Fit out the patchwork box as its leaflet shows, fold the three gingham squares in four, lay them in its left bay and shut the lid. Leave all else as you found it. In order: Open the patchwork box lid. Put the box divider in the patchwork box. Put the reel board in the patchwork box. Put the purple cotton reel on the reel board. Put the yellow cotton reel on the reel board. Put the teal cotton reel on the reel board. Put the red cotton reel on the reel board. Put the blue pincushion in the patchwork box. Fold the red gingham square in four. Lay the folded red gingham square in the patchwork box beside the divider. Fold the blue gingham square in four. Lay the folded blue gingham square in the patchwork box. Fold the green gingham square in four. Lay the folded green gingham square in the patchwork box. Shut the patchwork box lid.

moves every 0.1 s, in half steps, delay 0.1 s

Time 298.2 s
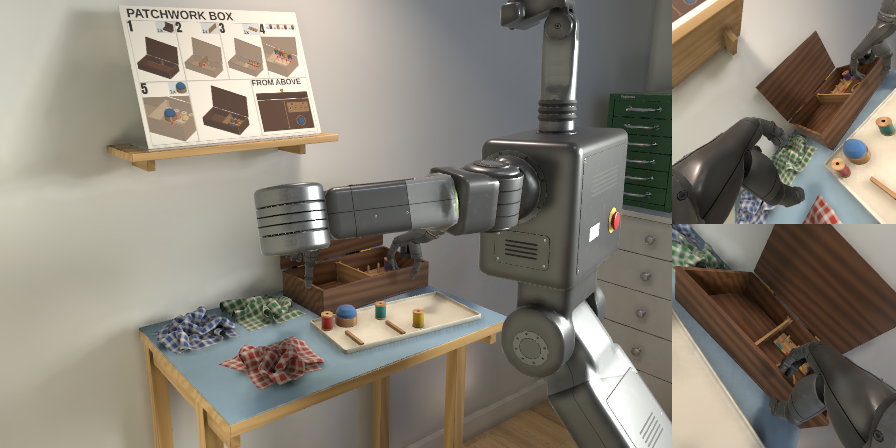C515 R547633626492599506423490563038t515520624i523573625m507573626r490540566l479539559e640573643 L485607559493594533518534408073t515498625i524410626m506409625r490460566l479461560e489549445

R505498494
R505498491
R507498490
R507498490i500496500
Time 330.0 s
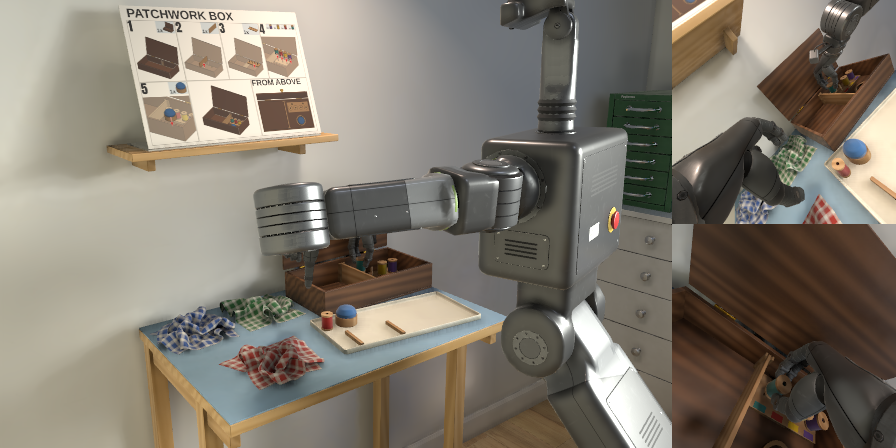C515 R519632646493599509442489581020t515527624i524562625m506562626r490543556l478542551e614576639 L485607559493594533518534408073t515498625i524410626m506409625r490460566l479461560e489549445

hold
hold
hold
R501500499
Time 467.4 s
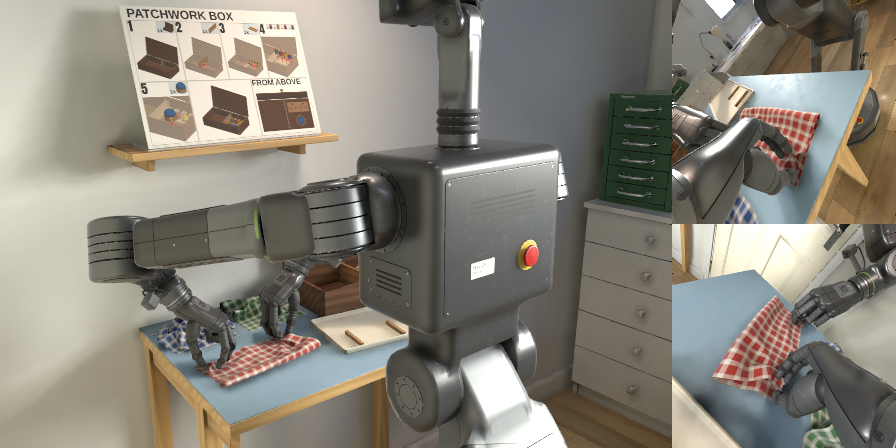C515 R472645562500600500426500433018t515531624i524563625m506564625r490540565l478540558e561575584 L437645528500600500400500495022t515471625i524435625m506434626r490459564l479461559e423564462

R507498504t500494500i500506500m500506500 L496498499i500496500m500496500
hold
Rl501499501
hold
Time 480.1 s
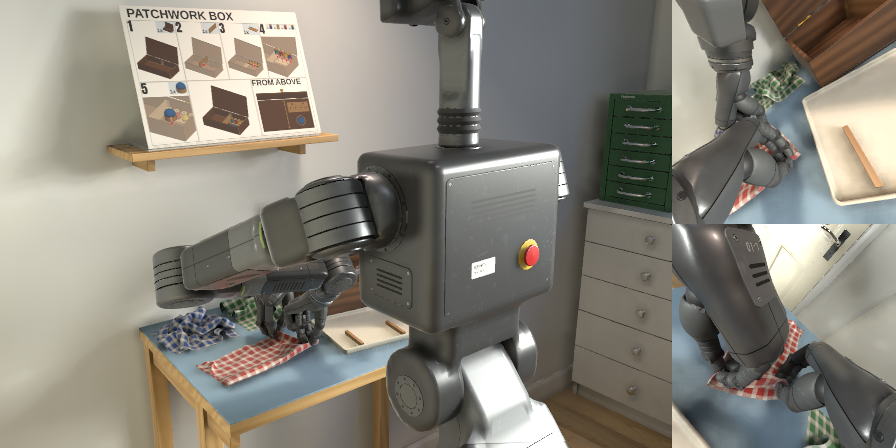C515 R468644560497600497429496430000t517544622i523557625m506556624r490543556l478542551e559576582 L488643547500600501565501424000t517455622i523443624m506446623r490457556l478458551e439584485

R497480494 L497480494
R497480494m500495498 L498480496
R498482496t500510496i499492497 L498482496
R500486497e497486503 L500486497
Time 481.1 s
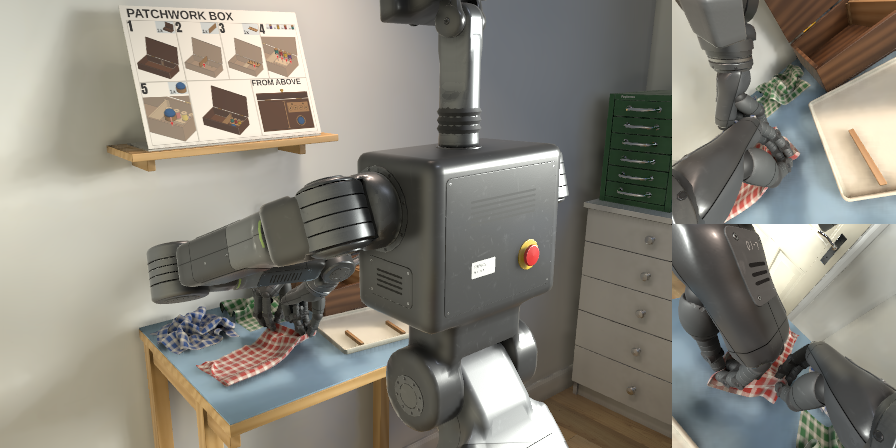C515 R467639559497600497429496429000t517544622i523557625m506555624r490543556l478542551e558572583 L487638546500600501565501424000t517455622i523443624m506446623r490457556l478458551e437582485

R500494497 L500496497
R497492494 L497492494
R494488492501500499500 L494488492501500499500
R493484490 L491486489
R493482490503500500500 L491484489500500497500
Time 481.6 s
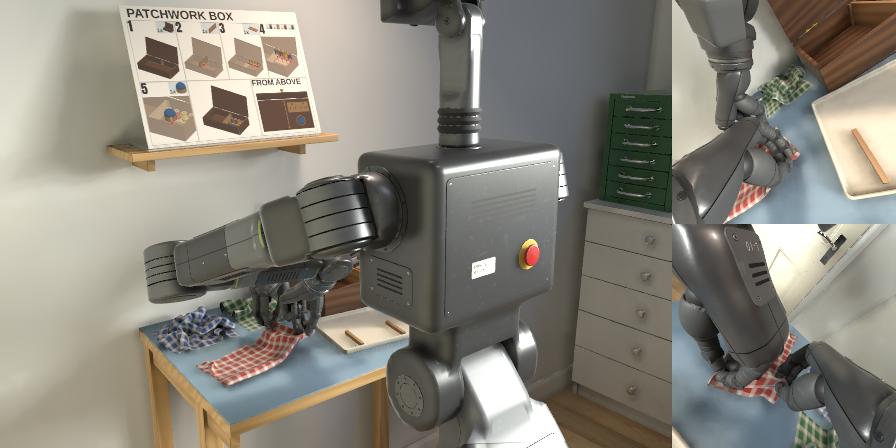C515 R466637558498600497429497430000t517544622i523557625m506555624r490543556l478542551e557572583 L486637546500600501566501424000t517455622i523443624m506446623r490457556l478458551e436581483

R493484490503500500500 L491484489500500497500
R493484490501500499500 L491484489503500497500
R493484490501500499500 L491484489503500497500
R493482488501500499500 L491484489
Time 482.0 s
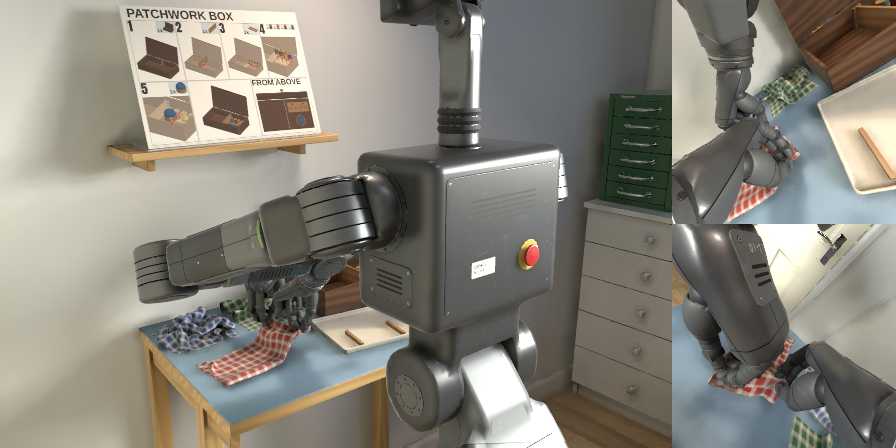C515 R464634556499600499429498430000t517544622i523557625m506555624r490543556l478542551e555569582 L483634543502600502566500424000t517455622i523443624m506446623r490457556l478458551e434579480

R494484489501500499500 L491484489500500497500
R496486493501500499500 L493488490
R497490494 L496492493501500499500
R498494496 Le494492497
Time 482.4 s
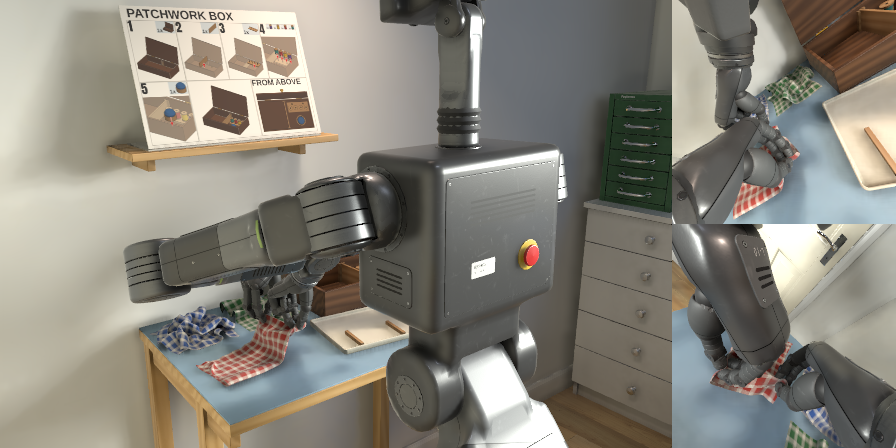C515 R462631554500600500429500429000t517544622i523557625m506555624r490543556l478542551e553567582 L481631541504600503566499424000t517455622i523443624m506446623r490457556l478458551e431578476

hold
hold
hold
L503496500
hold
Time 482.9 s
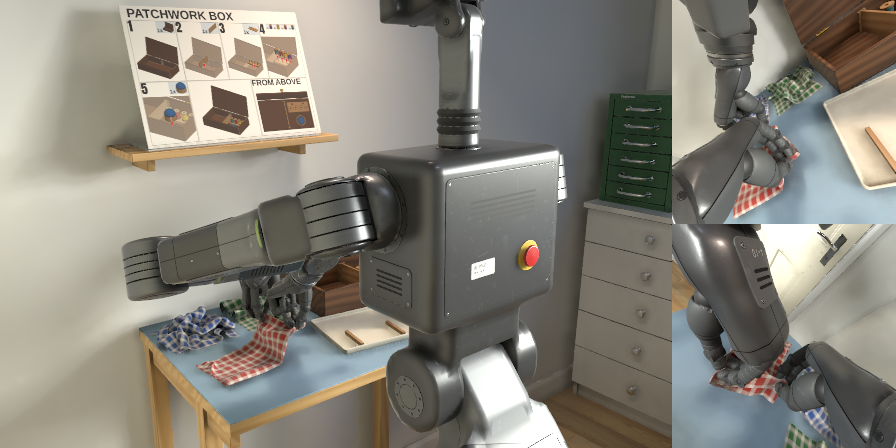C515 R462631554500600500429500429000t517544622i523557625m506555624r490543556l478542551e552567582 L481631541504600503566500424000t517455622i523443624m506446623r490457556l478458551e431577476

hold
R501496499 L501498499
R500496497 L498496496501500499500
R497494494501500499500 L496496493503500497500
R494494492 L493494490503500497500
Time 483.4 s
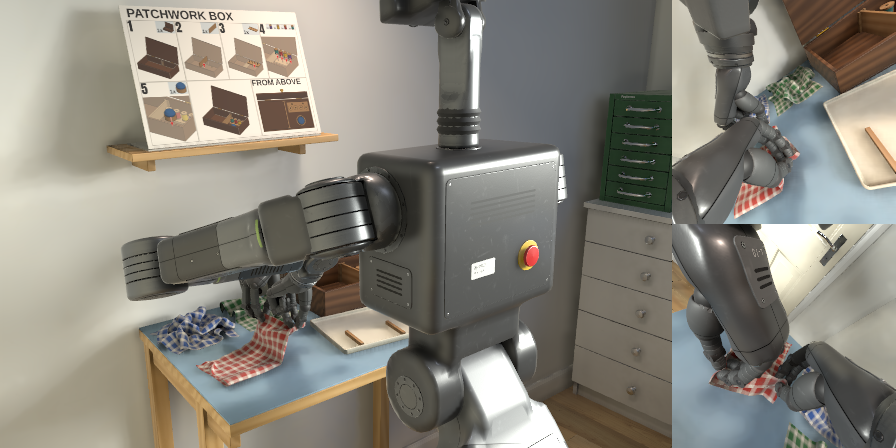C515 R462631553500600500429500429000t517544622i523557625m506555624r490543556l478542551e552567582 L481631541505600503566500424000t517455622i523443624m506446623r490457556l478458551e430577475

R493492490 L490494488503500494500
R491492489501502499500 L488492486504500493500
R488492486 L485494483504498493500
R487494485503502497500 L484494482505498494500
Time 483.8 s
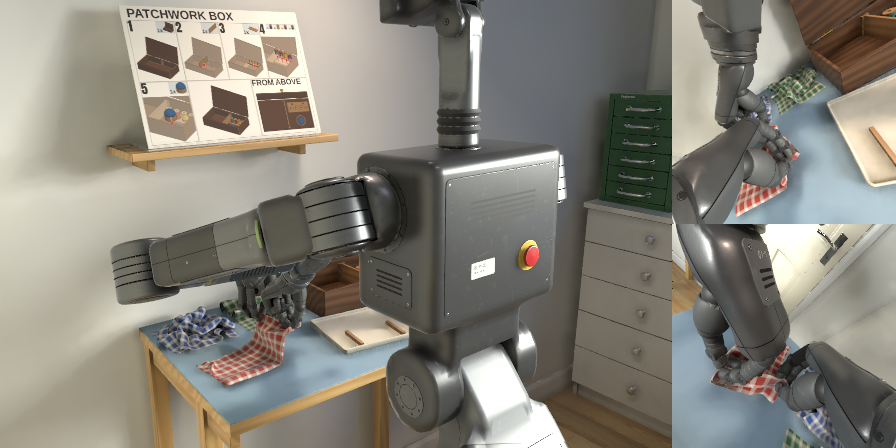C515 R460630552501600500429501430000t517544622i523557625m506555624r490543556l478542551e550566580 L479630539508600505565499424000t517455622i523443624m506446623r490457556l478458551e428576469

R487494485 L484494482507500493500
R487492485503502497500e477486487 L484494482505500491500
R487494485 L484494482505500491500
R487494485501502499500 L485496483505500491500
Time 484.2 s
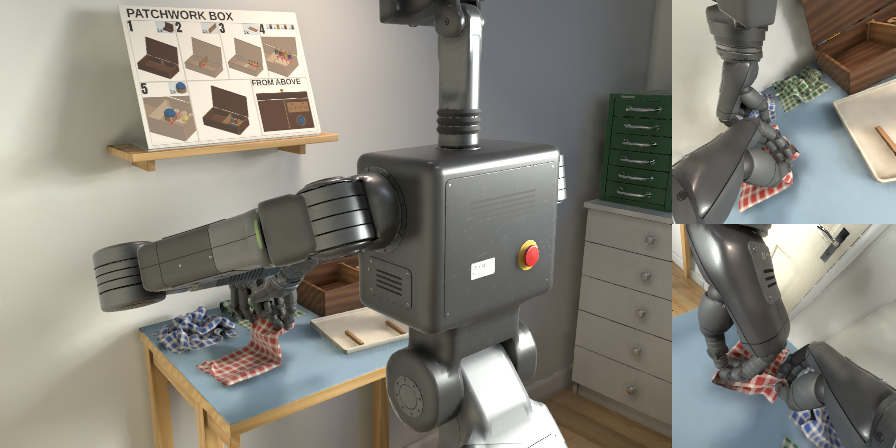C515 R457629549503600502428504431000t516544622i523557625m506555624r490543556l478542551e546564578 L475629535514599510566498425000t517455622i523443624m506446623r490457556l478458551e425574459

R488498486501502499500 L484498482505498491500
R488496486504500498500 L484498482507498493500
R488498486503500497500 L485498481507500493500
R487498482501502499500e482508484 L485498481505500491500
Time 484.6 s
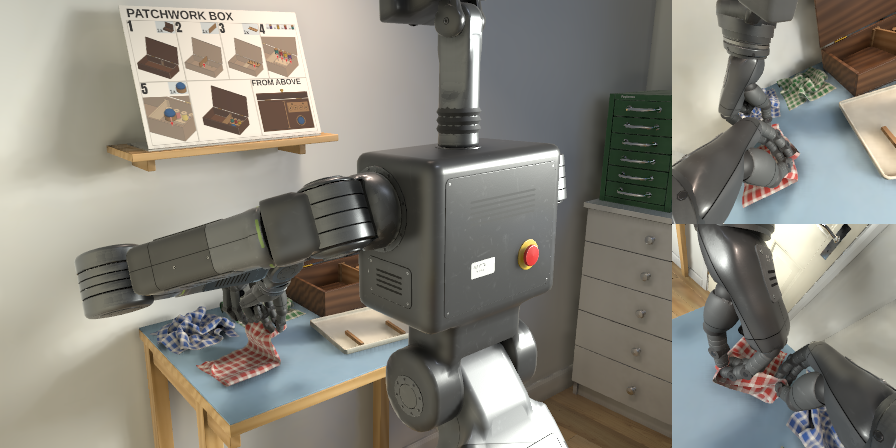C515 R454629546505600504427506432000t516544622i523557625m506555624r490543556l478542551e542563575 L471629531520597514566498425000t517455622i523443624m506446623r490457556l478458551e424572449

R487498485501502499500e485512483 L482498481507498490500
R487500485501502499500e482512481 L484502482508498488500
R487502485501502499500e482510481 L484502482508500488500
R487504485501502499500e482512481 L484504482507500490500
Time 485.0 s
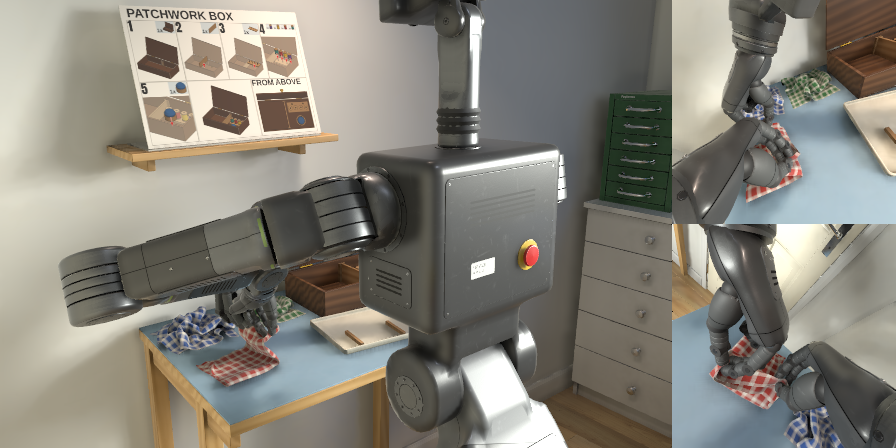C515 R450629542507600505427508433000t516544622i523557625m506555624r490543556l478542551e538565571 L468629528527594519567496426000t517455622i523444624m506446623r490457556l478458551e424570438

R487504485504502498500e484512479 L484506479507498490500
R487506485 L485506481507498490500
R488508486501502499500 L484506482508500488500
R490508488501502499500 L485508483508500488500
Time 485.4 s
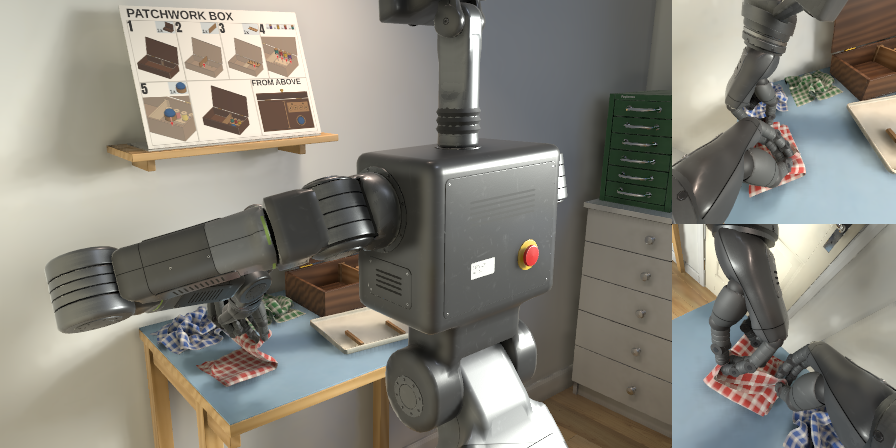C515 R448630539508599506426510434000t516544622i523557625m506555624r490543556l478542551e535567567 L465630524533591524567495426000t517455622i523444624m506446623r490457556l478458551e425567428

R490506488503502497500 L485508483507498490500
R488506486501502499500 L485510483507498490500
R490508488501504499500 L485510483507500490500
R490510488503504500500 L488512483507500490500
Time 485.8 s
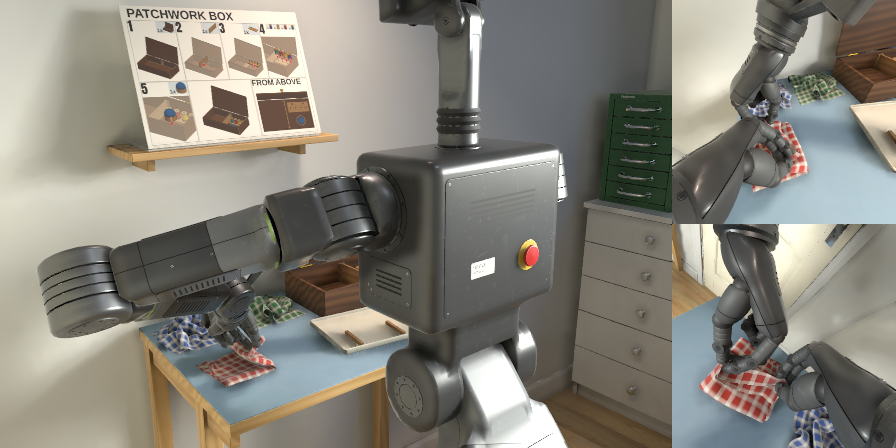C515 R444632536510599507425512435000t516544622i523557625m506555624r490543556l478542551e531568563 L461632521541586530567494426000t517455622i523444624m506446623r490457556l478458551e427564420

R491512489503502500500 L490512485505500491500
R493512490501502499500 L490512488507500493500
R493510493501502499500 L491512489505500494500
R494508495501502499500 L494510492504500493500
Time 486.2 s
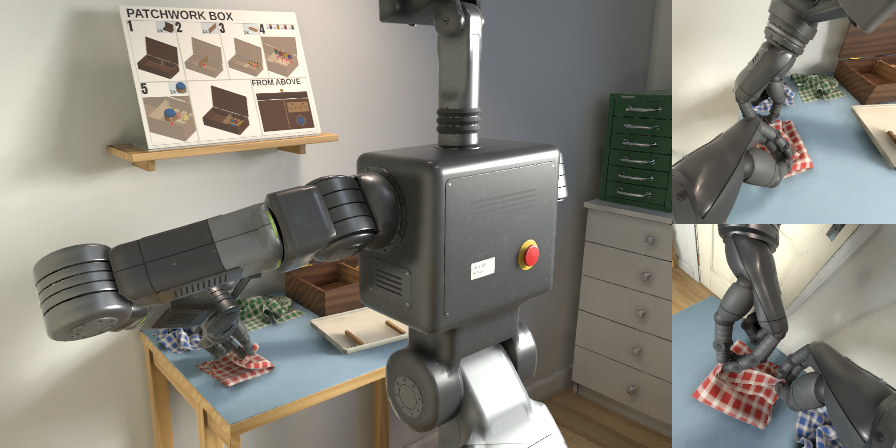C515 R442635534511599508424514436000t516544622i523557625m506555624r490543556l478542551e529569559 L458635518546582533566493426000t517455622i523444624m506445623r490457556l478458551e428563415

R497506494 L496508493503500494500m500505498
R500504497 L497506494503500497500
R500502497 L498504496
Lt500492497
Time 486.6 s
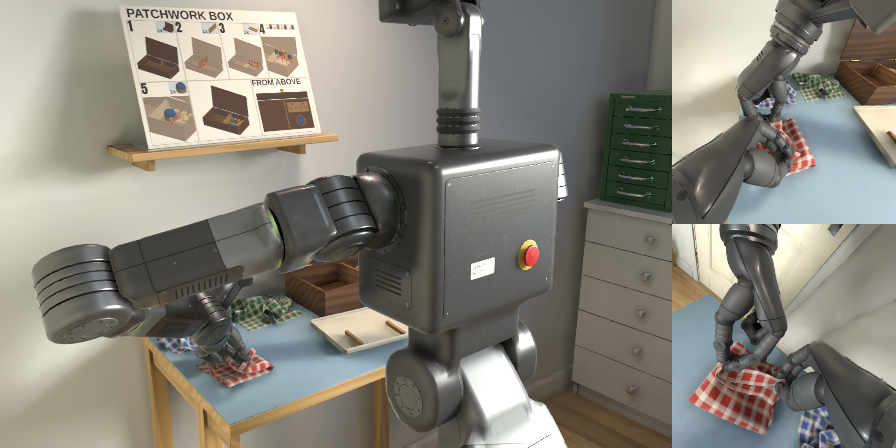C515 R441637533513599509423515437000t516544622i523557625m506555624r490543556l478542551e527570556 L457637516549579536566493425000t517455622i523444624m506445624r490457556l478458551e429563414

L503498500500500500500i499506499
L503498500
Lt500491497i499506498
Li499506498m499506498
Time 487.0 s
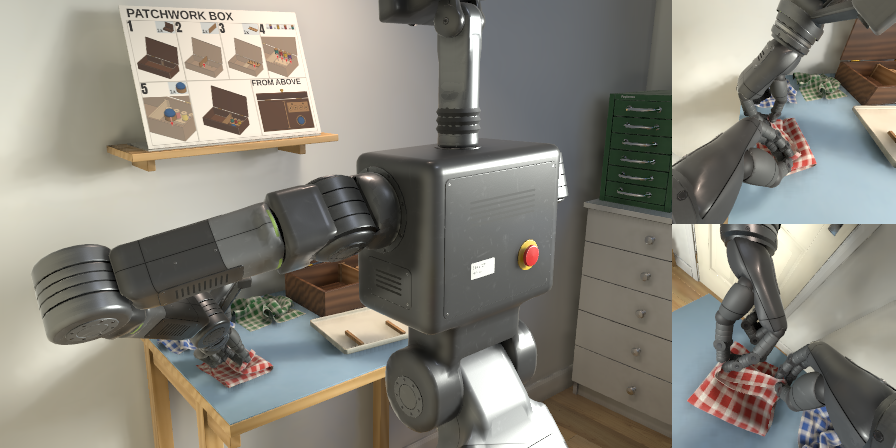C515 R441637533512599509423515437000t516544622i523557625m506555624r490543556l478542551e527570556 L456638516550579536566493425000t516456622i523444625m506446624r490457556l478458551e429563413

Lt500490496
Li499507498
L504498501m500506497
hold
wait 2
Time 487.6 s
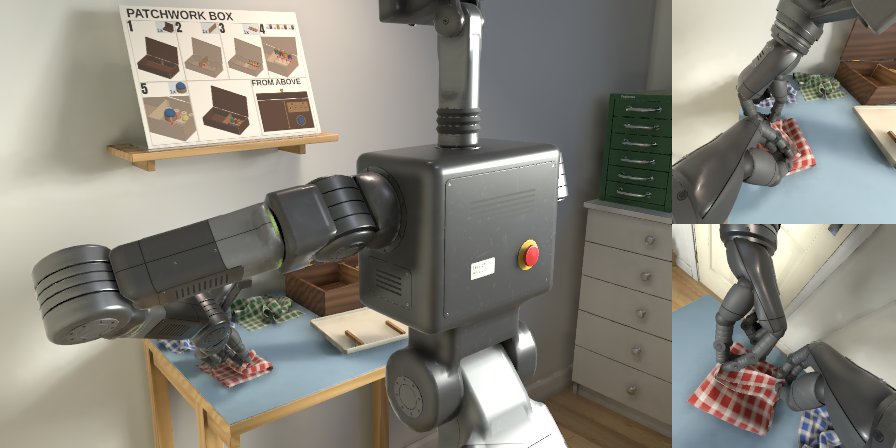C515 R441637533512599509423515437000t516544622i523557625m506555624r490543556l478542551e527570556 L456638516550579536566493425000t517455622i524444625m506446624r490457556l478458551e429563414

L501498499501500499500
R500500500 L500498497504500496500
R500500500501500499500 L497500497505500491500
R500502497 L497502497507500490500
L497500497507500490500
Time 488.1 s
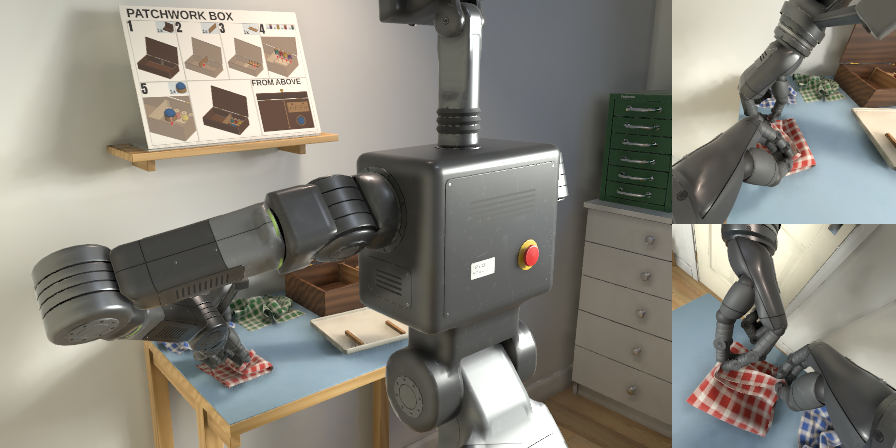C515 R440638533513599509424516438000t516544622i523557625m506555624r490543556l478542551e526571555 L456638516552576538566492425000t517455622i524444625m506446624r490457556l478458551e430563413

R500502497 L498500496507500490500
R500500497 L497500497508500488500
R501502496501500499500 L497500494508500488500
R500502497 L497500494508500488500
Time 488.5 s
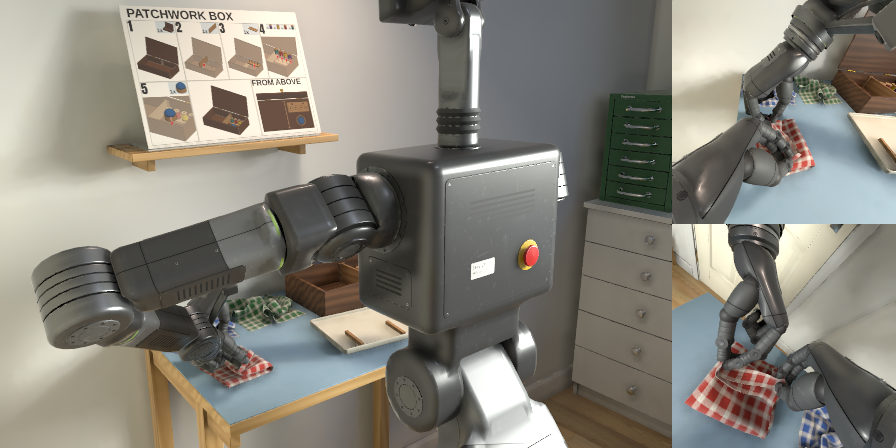C515 R440639532513599509424516438000t516544622i523557625m506555624r490543556l478542551e526571554 L455638515557571541565491425000t517455622i524444625m506446624r490457556l478458551e430563411

L496500496507500490500
R501500499 L499500499505500491500
L499500499504500496500
R500500497499500504500t500503498i499497498m500500499r500499502l500499501 L497498497503500497500t500497499i499502499m500501499r500501502l500501501
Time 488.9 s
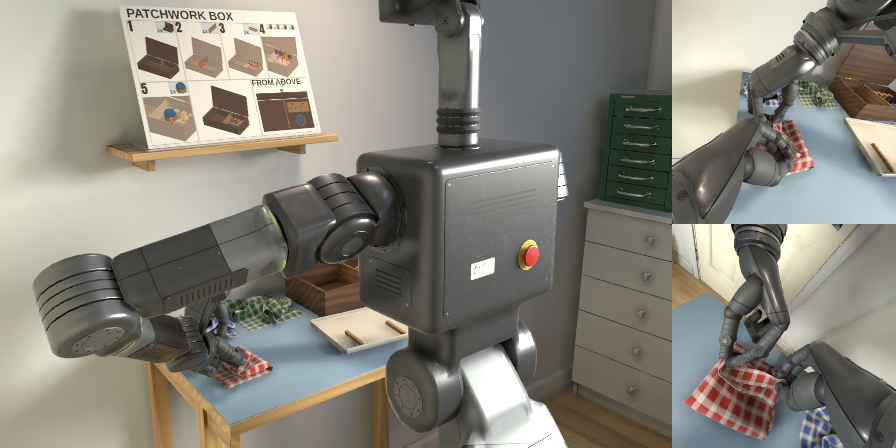C515 R440639532514599510424517438000t516544622i523557625m506555624r490543556l478542551e525571553 L454638514563563545564490424000t517455622i524444625m506446624r490457556l478458551e432565409

R496498496496500507500t499490501i500506500m501508501r500499504l500499503 L494496495t499510501i500493500m500492500r500501503l501502505
R494498495495500509500t499482502i500512500m501514501r500498508l501497506 L494496495t499519502i500487500m501485501r500502508
R494500495493500507500t499480503i501512501m500513502l501498507 L493496496t499520502i500487500m501485501r500501505l501502506
R494502495493500507500t499488502 L493496496t499513501m500491501l500501504
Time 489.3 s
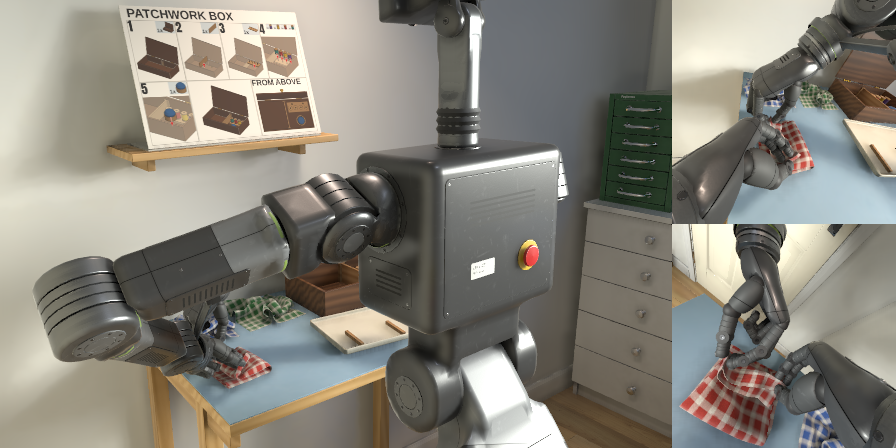C515 R438639531511599508423514437004t516540622i523559624m506559624r490542559l478541553e526572553 L453638514564561546564490424003t516459623i524441625m506442624r490458558l479460554e432565408

R494500495496502507500r500500502 L493496496r500500502
R494498495496500507500t500499500r500500502 L494498495t500501500r500500502l500500502
R494498495495500509500 L493498493r500500502
R493500493495500509500 L493496493r500500502
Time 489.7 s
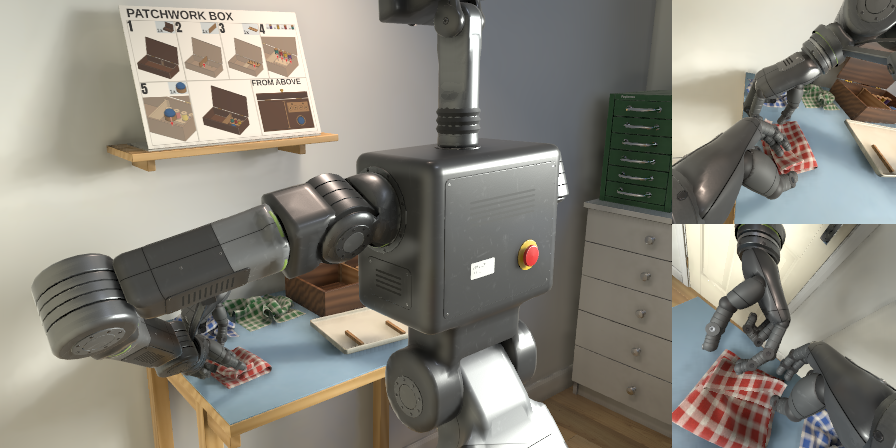C515 R436640530505600504422506437030t515524625i524569625m506569625r490541565l479539559e526574553 L451638512564561546564490424031t515476624i524430625m506430625r490459564l478461559e433564407

R494500495495500509500 L493496496
R494500492493500507500 L493496496r500501501
R494500495493500507500 L493496493
R494500495495500509500 L493496493
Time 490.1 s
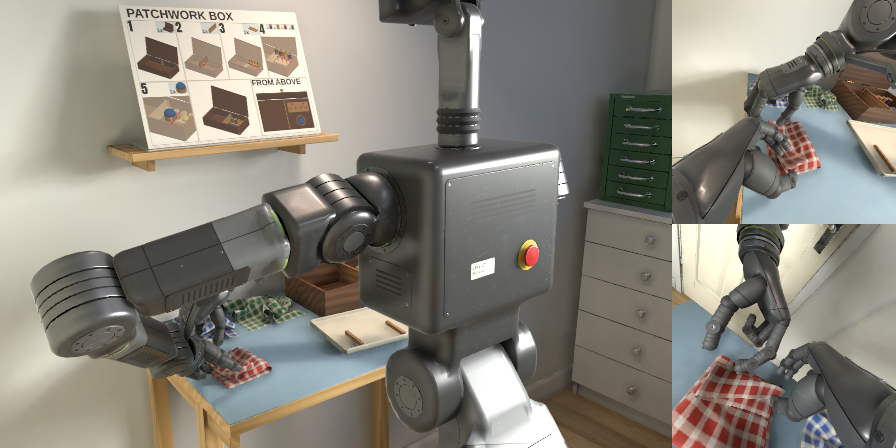C515 R434640528500600500422500437030t515524625i524569625m506569625r490541566l479539559e527576553 L450638511564561546564490424031t515476624i524430625m506430625r490459566l479461560e433563407

R494500495495500509500 L494498495
R498498496
L500496500
R503490500 L500492497499500504500
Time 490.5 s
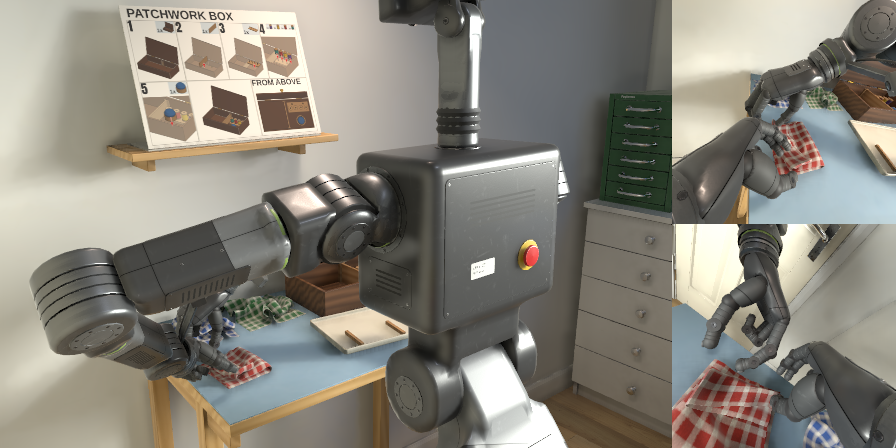C515 R433641527495600496422493437030t515524625i524569625m506569625r490541566l479539559e528579553 L448638510564561546564490424031t515476624i524430625m506430625r490460566l479461560e433562406

R504482501 L497486494499502507500
R506470503500502500500 L495476490499506513500
R507462504e505474521 L493468488498508517500
R511462505500502500500 L491466486496508519500
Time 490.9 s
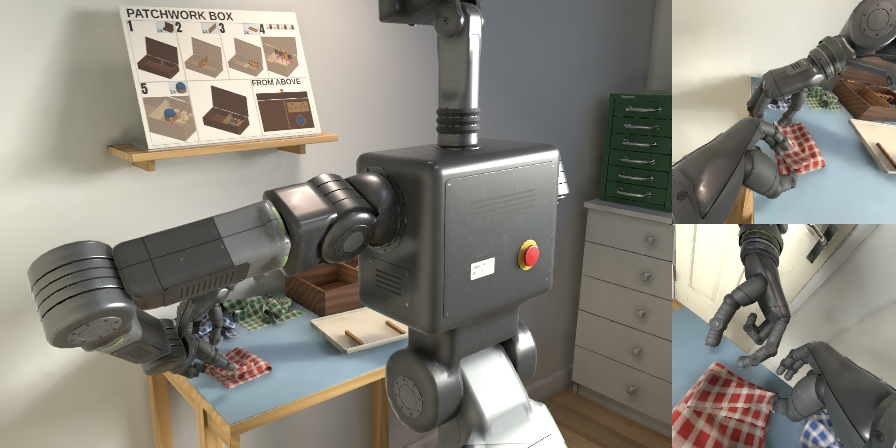C515 R433638527494600496422493438030t515524625i524569625m506569625r490541566l479539559e528577555 L447635508562565545563493423031t515476624i524430625m506430625r490460566l479461560e433558405

R514464508501502499500 L490464485496508519500
R517472508 L492468485496508516500
R519474509501500499500 L493470488495508514500
R524476512503500497500 L494470489493508516500
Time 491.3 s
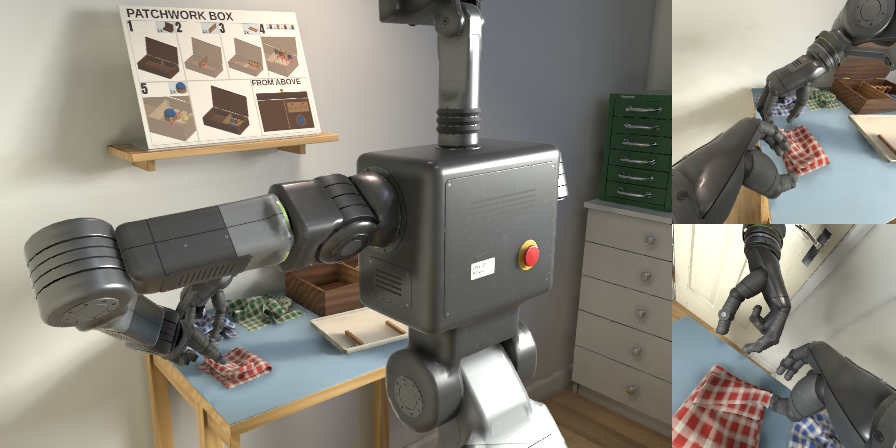C515 R435631528495600497421494439030t515524625i524569625m506569625r490541566l479539559e530572560 L444629504555573540559500419031t515476624i524430625m506430625r490460566l479461560e435551401

R532478513501500496500 L494468489495508517500
R540480516501500496500 L495468490496508516500
R545480520 L497476494498506511500
R547484520503500497500 L500486497499502507500
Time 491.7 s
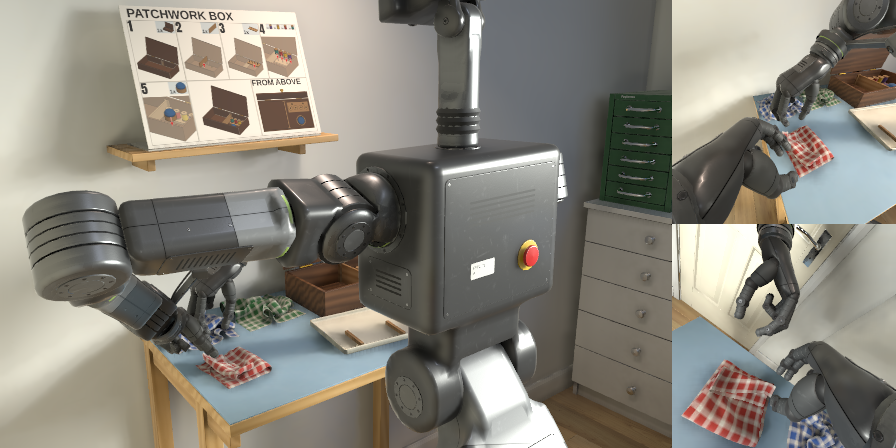C515 R441626531497600498421497439030t515524625i524569625m506569625r490541566l479539559e535569567 L442623501549580535554504416031t515476624i524430625m506430625r490460566l479461560e436543400

R549488521e532482536
R543492518501500496500
R533496514
R519498506
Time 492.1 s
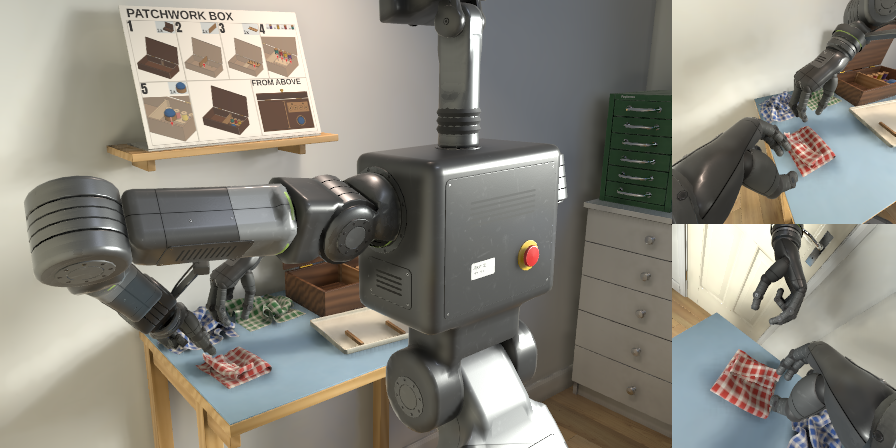C515 R451624536499600500421499439030t515524625i524569625m506569625r490541566l479539559e542566575 L442622500547582534553505415031t515476624i524430625m506430625r490460566l479461560e437540400

L503498503
R503498500
hold
hold
